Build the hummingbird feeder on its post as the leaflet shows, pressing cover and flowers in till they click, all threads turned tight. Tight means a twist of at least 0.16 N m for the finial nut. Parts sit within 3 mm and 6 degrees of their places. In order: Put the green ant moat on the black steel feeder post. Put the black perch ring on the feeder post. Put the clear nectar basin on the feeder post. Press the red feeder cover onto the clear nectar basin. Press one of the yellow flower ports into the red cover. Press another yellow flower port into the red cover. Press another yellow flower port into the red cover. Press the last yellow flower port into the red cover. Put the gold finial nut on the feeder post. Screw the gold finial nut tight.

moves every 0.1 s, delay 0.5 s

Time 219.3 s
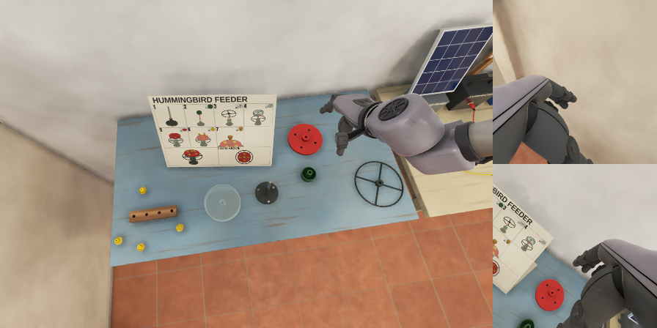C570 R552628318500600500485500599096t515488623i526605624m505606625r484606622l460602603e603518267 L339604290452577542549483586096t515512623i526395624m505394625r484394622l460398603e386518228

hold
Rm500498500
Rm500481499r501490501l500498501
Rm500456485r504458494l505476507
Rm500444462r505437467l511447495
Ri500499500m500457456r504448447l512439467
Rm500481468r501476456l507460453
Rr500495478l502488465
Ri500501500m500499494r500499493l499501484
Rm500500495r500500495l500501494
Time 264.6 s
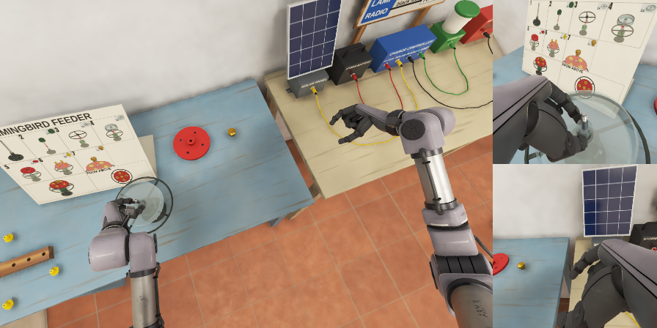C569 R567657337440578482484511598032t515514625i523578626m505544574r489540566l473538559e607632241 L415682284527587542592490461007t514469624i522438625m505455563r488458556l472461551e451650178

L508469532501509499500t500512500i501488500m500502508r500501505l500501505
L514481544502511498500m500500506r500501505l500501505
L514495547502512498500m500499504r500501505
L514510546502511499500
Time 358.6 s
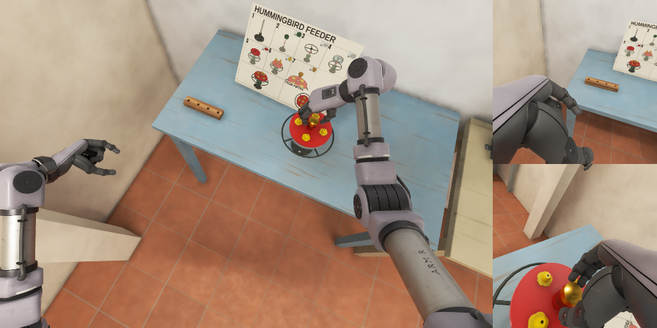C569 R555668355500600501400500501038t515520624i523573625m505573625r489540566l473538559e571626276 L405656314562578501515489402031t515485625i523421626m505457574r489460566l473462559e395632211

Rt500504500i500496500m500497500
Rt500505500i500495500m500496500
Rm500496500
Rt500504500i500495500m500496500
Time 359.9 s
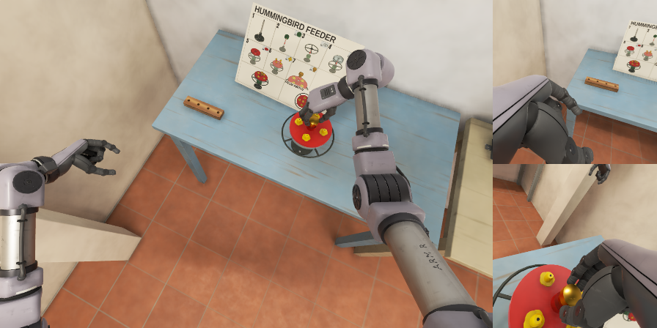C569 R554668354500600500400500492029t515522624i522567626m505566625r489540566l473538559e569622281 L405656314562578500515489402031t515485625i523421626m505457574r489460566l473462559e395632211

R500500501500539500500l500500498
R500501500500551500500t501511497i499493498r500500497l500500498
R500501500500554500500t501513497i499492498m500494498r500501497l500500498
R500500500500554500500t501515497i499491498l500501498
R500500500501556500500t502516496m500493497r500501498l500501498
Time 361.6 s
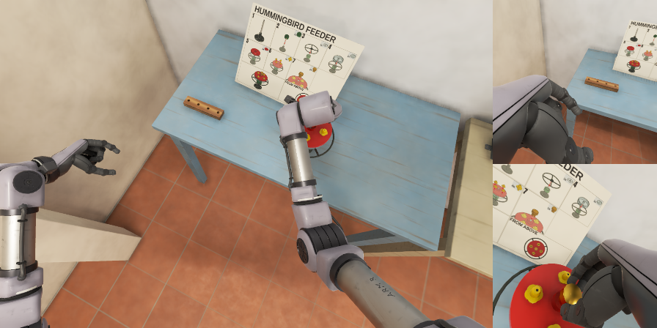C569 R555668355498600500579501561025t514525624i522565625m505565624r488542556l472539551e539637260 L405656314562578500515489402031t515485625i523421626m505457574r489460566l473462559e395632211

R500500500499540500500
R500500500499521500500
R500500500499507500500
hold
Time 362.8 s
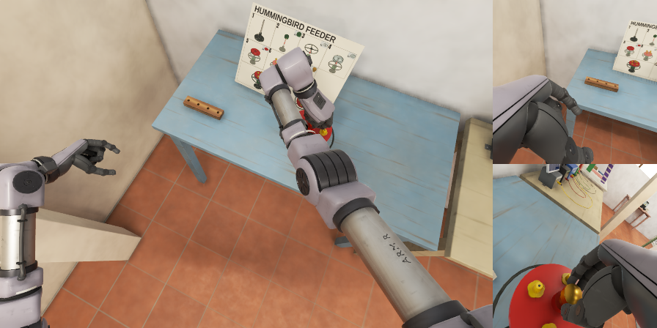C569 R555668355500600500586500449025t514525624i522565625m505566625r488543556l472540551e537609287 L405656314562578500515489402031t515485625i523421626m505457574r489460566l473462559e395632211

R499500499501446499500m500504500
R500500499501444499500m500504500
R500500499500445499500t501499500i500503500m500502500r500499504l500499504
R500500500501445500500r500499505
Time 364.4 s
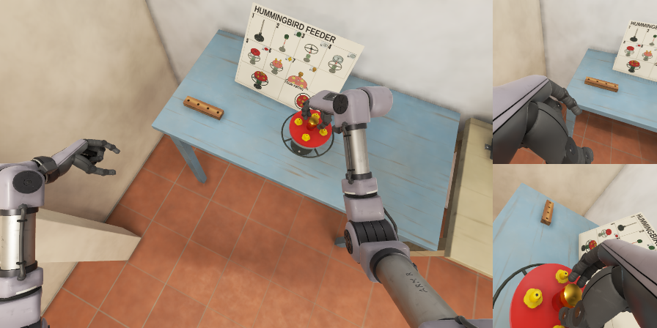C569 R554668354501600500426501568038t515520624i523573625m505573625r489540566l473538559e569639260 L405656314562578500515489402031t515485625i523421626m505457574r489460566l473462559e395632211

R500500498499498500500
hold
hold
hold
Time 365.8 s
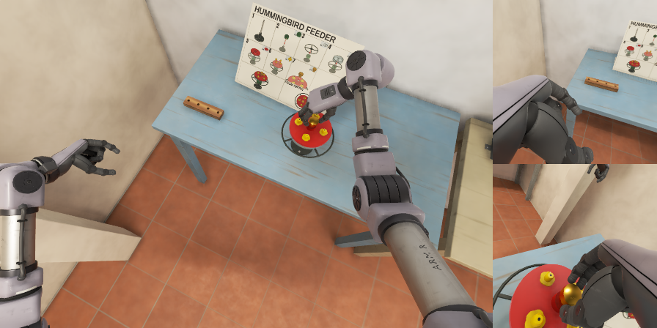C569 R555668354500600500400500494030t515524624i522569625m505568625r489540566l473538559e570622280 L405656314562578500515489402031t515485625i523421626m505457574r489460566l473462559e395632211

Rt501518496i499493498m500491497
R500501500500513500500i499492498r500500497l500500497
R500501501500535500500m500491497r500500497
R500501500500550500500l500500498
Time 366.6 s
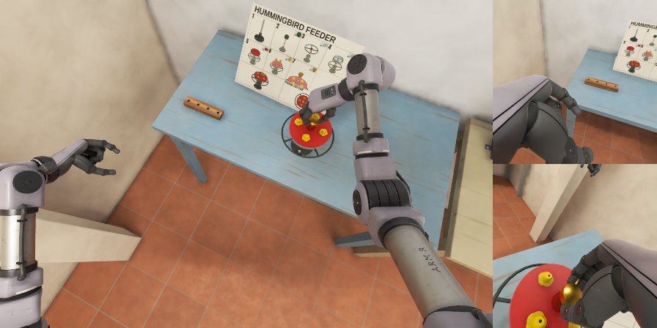C569 R555668354500600500402500518025t515526624i522566625m505565625r489540562l473538557e572628274 L405656314562578500515489402031t515485625i523421626m505457574r489460566l473462559e395632211

R500501501500555500500
R500501500500555499500
R500501500500555499500r500501499l500501498
R500501500500555499500
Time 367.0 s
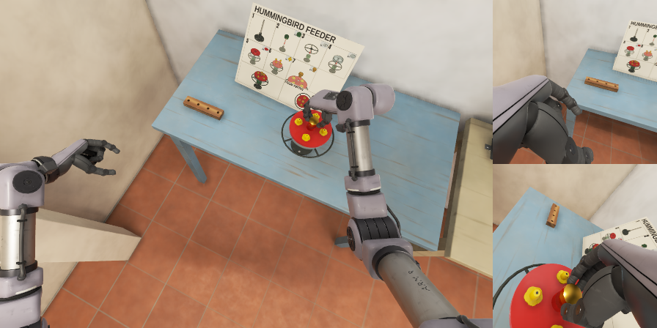C569 R554668354500600500437501578025t514526624i522566625m505565625r488541559l473538555e570638261 L405656314562578500514489402031t515485625i523421626m505457574r489460566l473462559e395632211

R500501500500555499500
R500501501500556499500
R500501501499555499500
R500501500499555499500
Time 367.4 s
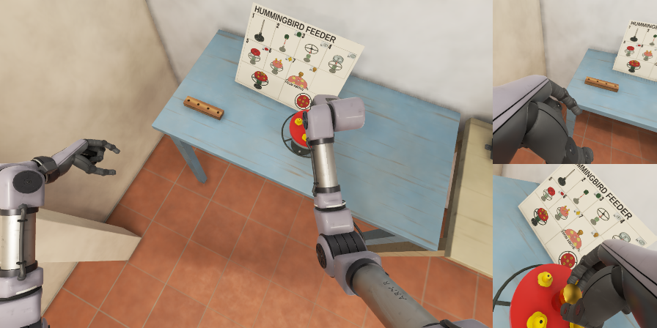C569 R555668355499600500515500599025t515526624i522566625m505565625r488541557l473539553e553643254 L405656314562578500515489402031t515485625i523421626m505457574r489460566l473462559e395632211

R500501500499555499500
R500501500499553500500
R500501500499551500500
R500501500499543500500
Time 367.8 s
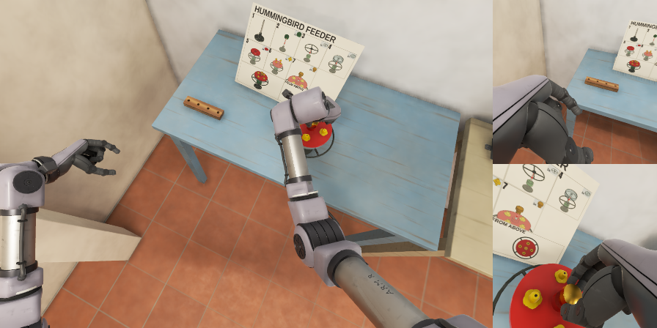C569 R555668355499600500588501548025t514525624i522565625m505565625r488542556l472539551e538635263 L405656314562578500515489402031t515485625i523421626m505457574r489460566l473462559e395632211

R500500500499524500500t505516496r500501500l500501500
hold
R500500500500501500500
hold
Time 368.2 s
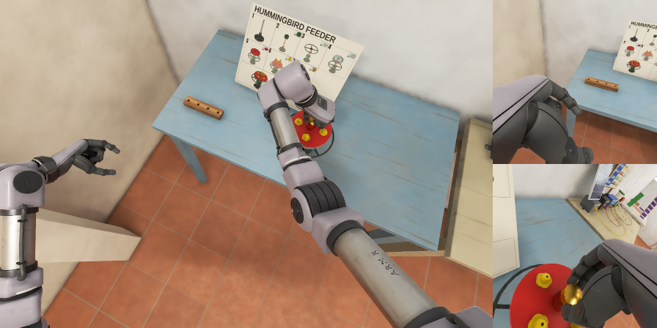C569 R555668355499600501598501479025t513525624i522565625m505565625r488542556l472539551e537623276 L405656314562578500515489402031t515485625i523421626m505457574r489460566l473462559e395632211

hold
R500501501500499500500t502511498i500495499m500494498
R499501501500495500500t500503500i500499500m500499500
R499501501500479500500t500499500i500501500m500501500
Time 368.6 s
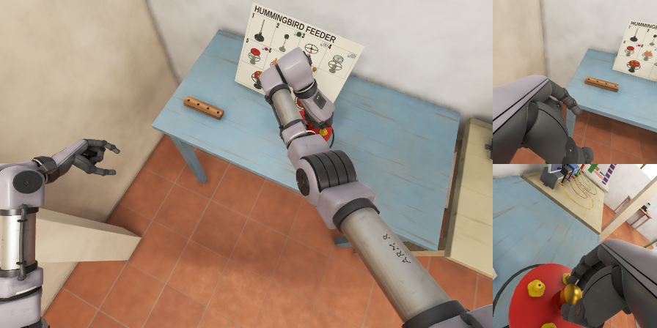C569 R555668355500600500587500450025t514525624i522565625m505565625r488543556l472540551e537609287 L405656314562578500515489402031t515485625i523421626m505457574r489460566l473462559e395632211

R499501501500461500500
R499501499500451500500t500499500i500501500
R499501499500447500500t500499500i500501500m500500499
R499500499500446499500t500496500i500504500m500503500
R499500499501446499500t500495500i501506500m500507500r500498504l500499503
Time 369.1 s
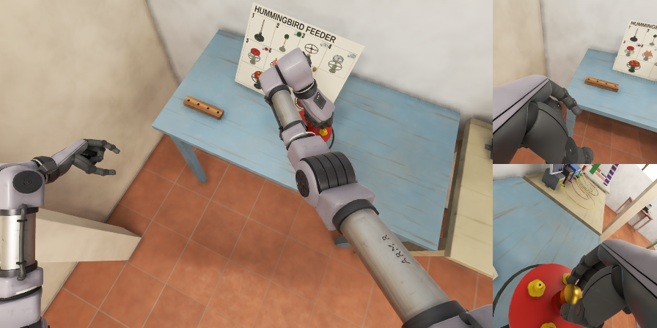C569 R555668355500600500590500457026t514525624i522566625m505567626r488543556l472540551e537614283 L405656314562578500515489402031t515485625i523421626m505457574r489460566l473462559e395632211

R500500499501445500500r500499505l501498505
R501500499501446500500t501499500m500503500r500499505l501498506
R500500500501446499500r500499505
R499500499501445500500r500499505l500499503
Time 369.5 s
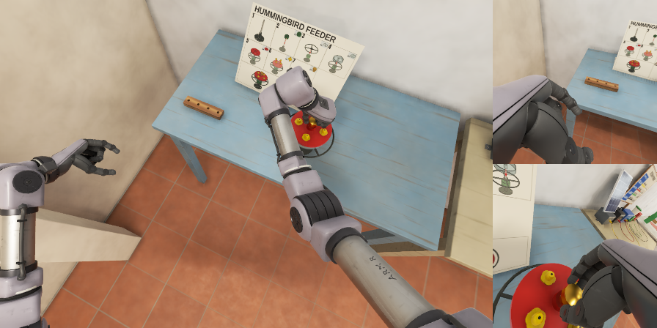C569 R555668355499600500598501518029t514523624i522567625m505568626r488543556l472540551e537629270 L405656314562578500514489402031t515485625i523421626m505457574r489460566l473462559e395632211

R500500499500446500500t500501500r500499504l500500502
R500499500500446500500
R500499500500445501500l500500501
R500499500500446501500
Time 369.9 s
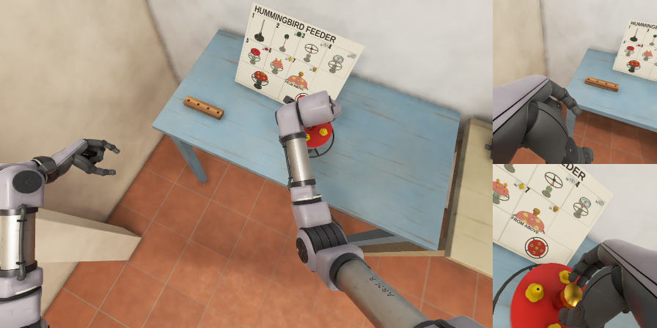C569 R555668355500600500546500589039t515519624i523573625m505574626r488542561l473538557e546642254 L405656314562578500514489402031t515485625i523421626m505457574r489460566l473462559e395632211

R500500499500446501500
R500499499499446501500
R501499500499446501500
R501499501499447501500
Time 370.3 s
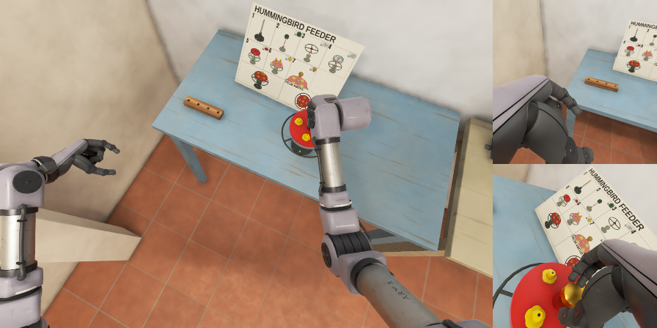C569 R554668355501600500468501595038t515520624i523573625m505574626r489540566l473538559e563642256 L405656314562578500515489402031t515485625i523421626m505457574r489460566l473462559e395632211

R500499500500464502500
R499498499500485502500
R500500498499497500500
hold
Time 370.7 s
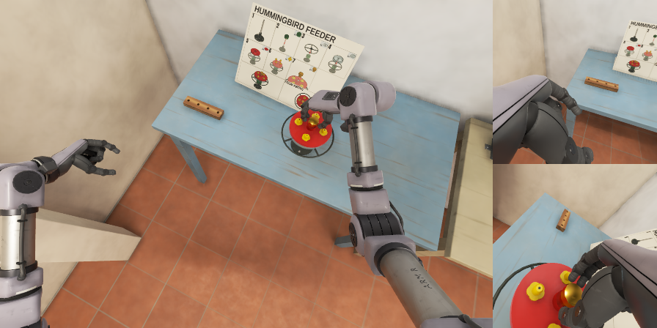C569 R554669354501600500410501543038t515520624i523573625m505573626r489540566l473537559e572632270 L405656314562578500515489402031t515485625i523421626m505457574r489460566l473462559e395632211

Rt500501500i500499500m500498500
Rt500505500i500495500m500495500
Rm500494500
Rt500505500i500495500m500494500
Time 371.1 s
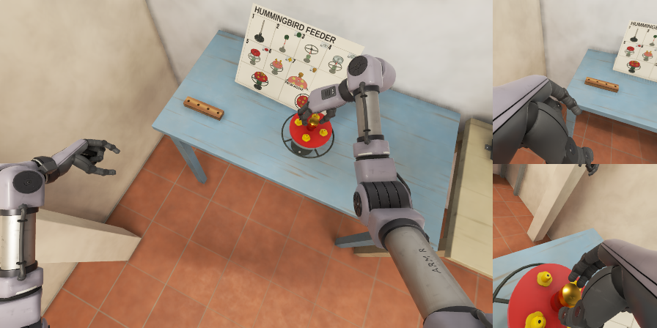C569 R555668354500600501400500502038t515520624i523573625m505573626r489540566l473537559e571625278 L405656314562578500515489402031t515485625i523421626m505457574r489460566l473462559e395632211

Rt500499500i500495500m500494500
R500500500t500499500i500495500m500494500
Ri499495500m500499500
Rt500507499i500498500m500498499
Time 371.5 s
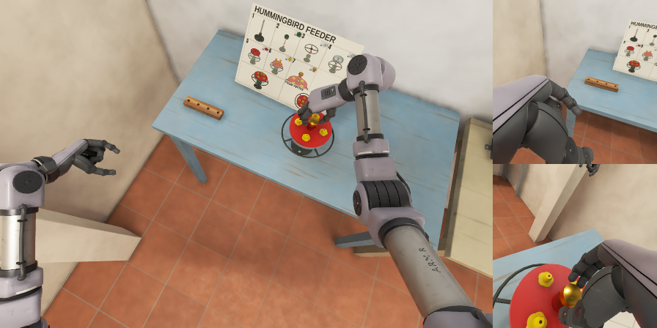C569 R554668354500600500400500502035t515522624i523572625m505572626r489540566l473537559e570624278 L405656314562578500515489402031t515485625i523421626m505457574r489460566l473462559e395632211

Rt501515497i500496498m500495497r500500498l500500498
Rt501516496i500495498m500493497r500500497
R500500500500501500500t501513497l500500497
R500500500500518500500i499493498r500500497
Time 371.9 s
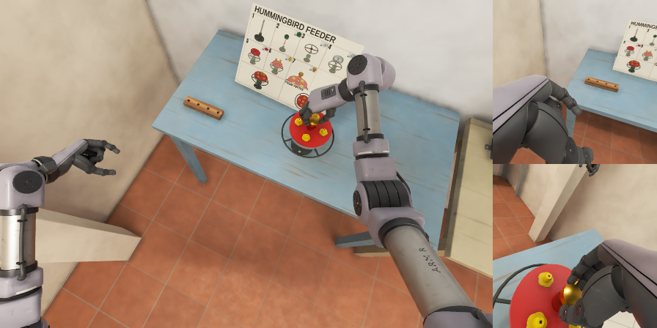C569 R554668354500600500400500502028t515522625i522566626m505565626r489540566l473537559e570624278 L405656314562578500515489402031t515485625i523421626m505457574r489460566l473462559e395632211

R500501501500540500500m500492497r500500497l500500498
R500501500500552500500t501513497l500500498
R500500500500553500500t501515496i499492498m500492497r500500497l500500498
R500500500501554500500t501517496i499491498m500491497l500500498
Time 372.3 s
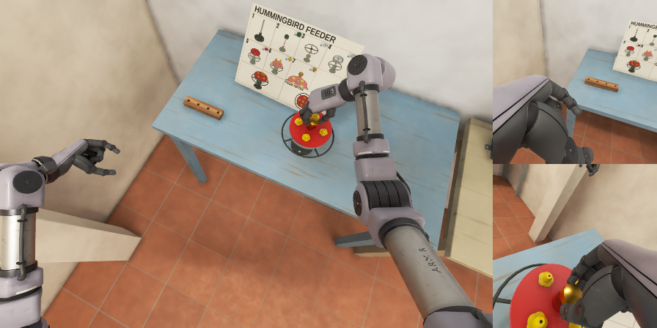C569 R555668354500600500400500502025t515525624i522566625m505565626r489540564l473538558e570624278 L405656314562578500515489402031t515485625i523421626m505457574r489460566l473462559e395632211

R500501500501554500500t502518496m500490497r500501497l500501498
R500501501500554500500l500501498
R500501501500554499500r500501498l500501498
R500501500500554499500
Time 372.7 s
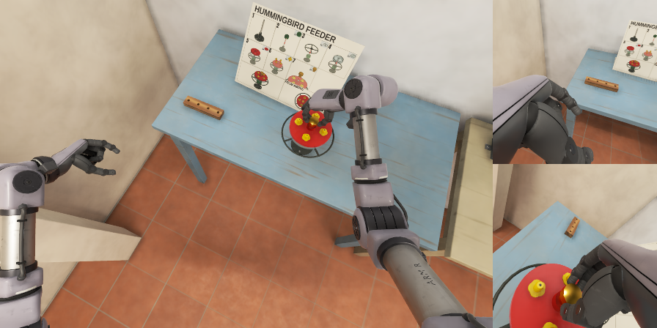C569 R554668354500600499418501557025t515525624i522566625m505565625r489540560l473538555e572634267 L405656314562578500515489402031t515485625i523421626m505457574r489460566l473462559e395632211

R500501500500553499500
R500501500499554499500t502518495r500501499l500501499
R500501500499554499500
R500501500499554499500
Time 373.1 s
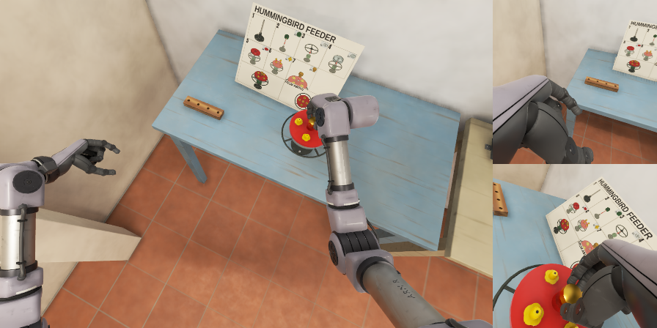C569 R555668355499600500496500600025t515525625i522565625m505565626r488541557l473538552e555643254 L405656314562578500515489402031t515485625i523421626m505457574r489460566l473462559e395632211

R500501500499555499500
R500501500499555499500
R500501500499555499500
R500501500499551500500
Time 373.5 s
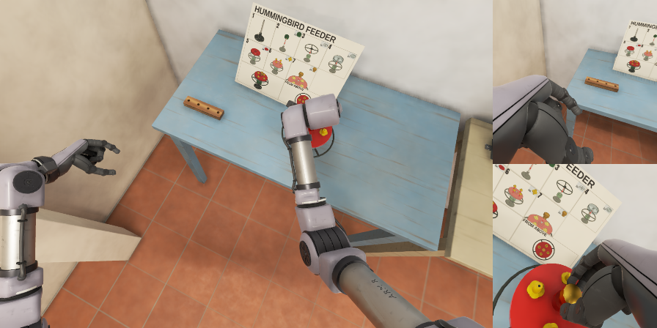C569 R555668355499600500561501579025t515525625i522565625m505565626r488542556l472539551e543641255 L405656314562578500515489402031t515485625i523421626m505457574r489460566l473462559e395632211

R500501501499548500500
R500501500499538500500
R500500499499518500500
hold
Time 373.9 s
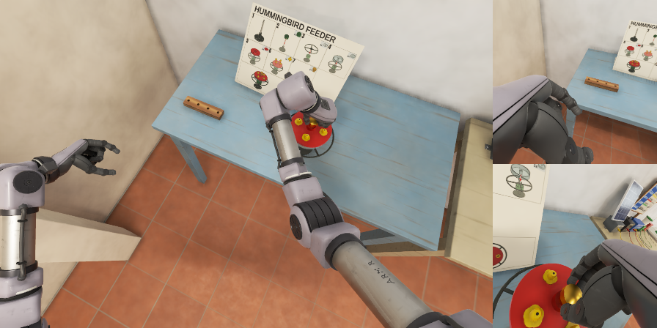C569 R555668355500600501600500499024t514525624i522565625m505565626r488543556l472540551e536626273 L405656314562578500515489402031t515485625i523421626m505457574r489460566l473462559e395632211

R499501500499501501500t505518495m500490496l500501500
hold
hold
hold
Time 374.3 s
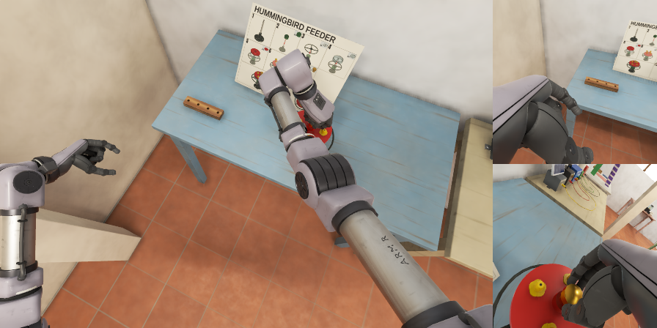C569 R555668355501600501586500449024t513526624i522565625m505565626r488543556l472540551e537609287 L405656314562578501515489402031t515485625i523421626m505457574r489460566l473462559e395632211

R500500500500499500500t502510498i500495499m500495498
R500500500500495500500t500501500i500499500m500499500
R499501501500479500500t499500500i500501500m500501500
R499501501500463500500t499499500
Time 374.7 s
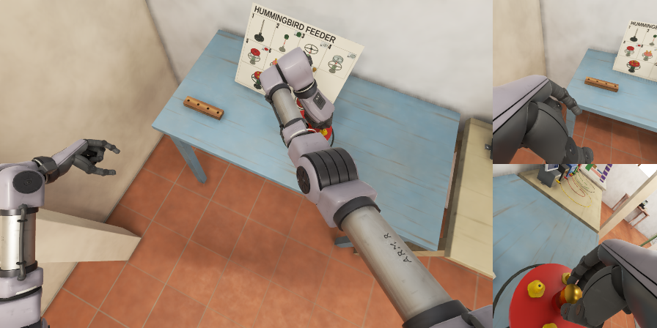C569 R555668355500600500586500448024t514526624i522565625m505565626r488543556l472540551e538608288 L405656314562578500515489402031t515485625i523421626m505457574r489460566l473462559e395632211

R499501499500454500500t500499500i500501500m500500499
R499500499500449500500t500499500i500501500m500500499
R499500499500447499500t500496500i500505500m500504500
R499500500501447499500t500495500i501507500m500508500r500498504l500498504
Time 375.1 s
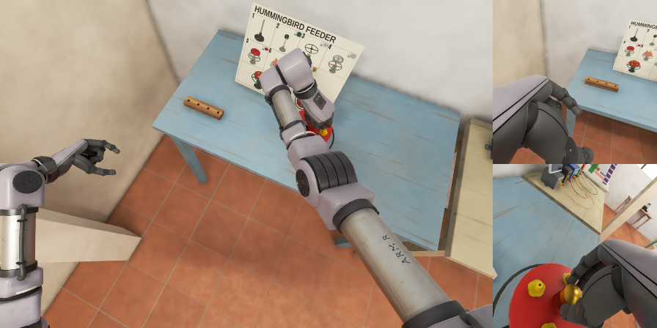C569 R555668355500600500592500460027t514524625i522566626m505567626r488543556l472540551e537614284 L405656314562578500515489402031t515485625i523421626m505457574r489460566l473462559e395632211

R500500500501447500500t501496500r500497506l501497505
R500500499501447500500t501499500i500503500m500503500r500498508l501498506
R500500499501448500500l500499505
R500500499500447500500t500501500i500499500m500499500r500500504
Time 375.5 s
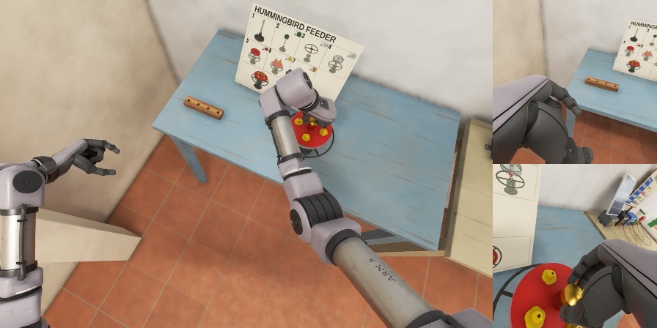C569 R555668355499600499595501531030t514523625i522568626m505568626r488543556l472540551e537632267 L405656314562578500514489402031t515485625i523421626m505457574r489460566l473462559e395632211

R500500500500447500500
R500500500501447500500r500500502l500500501
R500500500501448501500
R500499500500446501500
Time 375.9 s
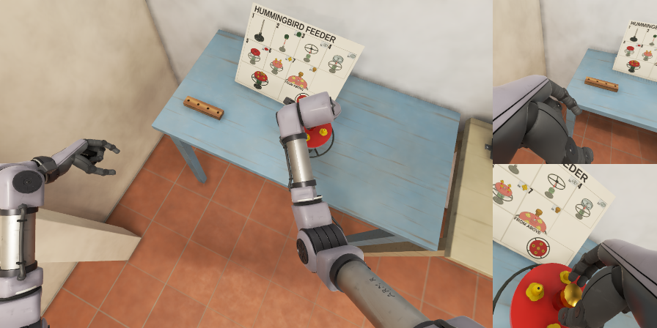C569 R554669355500600500545500589040t515519625i523574626m505574626r489540563l473538557e544641254 L405656314562578500514489402031t515485625i523421626m505457574r489460566l473462559e395632211

R500499500499448501500
R500499499499447501500
R501499500500447501500
R502499500500448501500
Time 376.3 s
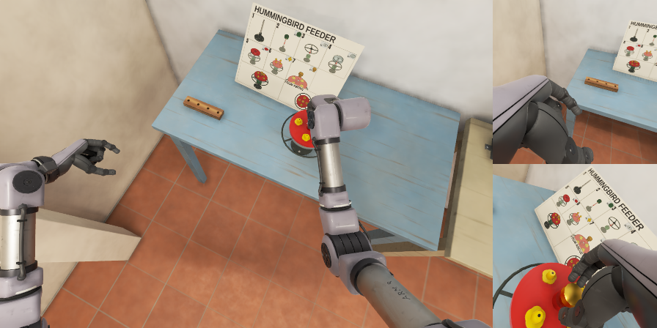C569 R554669354501600500478500597038t515520625i523573626m505574626r489540566l473538559e556643254 L405656314562578500515489402031t515485625i523421626m505457574r489460566l473462559e395632211

R501499500499462501500
R499499500499483501500
R499500499
hold
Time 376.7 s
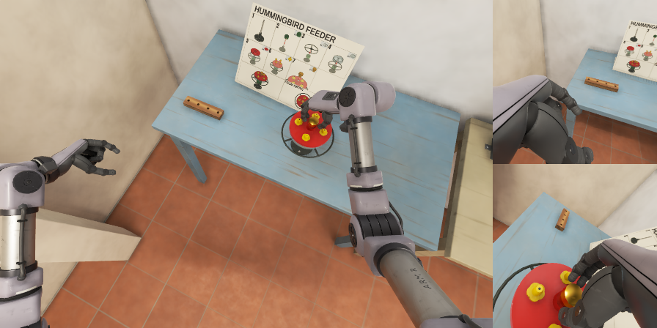C569 R554669354501600500411501545038t515520625i523573626m505574626r489540566l473538559e572634267 L405656314562578500515489402031t515485625i523421626m505457574r489460566l473462559e395632211

Rt500501500i500498500m500498500
Rt500505500i499494500m500495500
Rt500506500i499494500m500494500
Rt500506500i499493500m500494500
